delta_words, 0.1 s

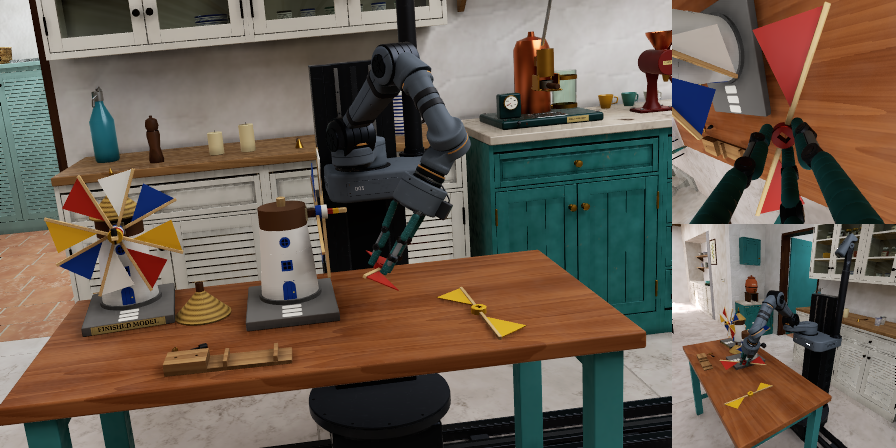R 59 472 1504, -52 85 -6, 63 43 64, 30. Base. Camera 583, -2 24 97, 100 9 0

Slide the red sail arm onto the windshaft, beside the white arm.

R left 4 up 28 away 31 tipnear 10 cw 9 tipleft 16 close 6
